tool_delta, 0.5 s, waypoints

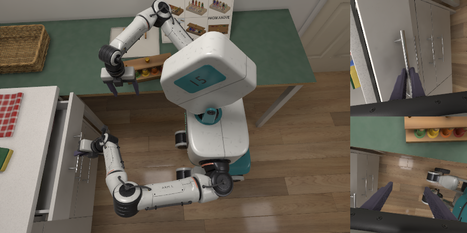R -241 839 492, 0 100 -1, 100 0 5, 90. L -493 999 243, -78 63 -4, 63 78 3, 12. Base. Camera 1002, -2 92 40, 100 2 0

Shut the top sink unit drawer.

R499499500500500500500 L498465543500500499488 B501500500
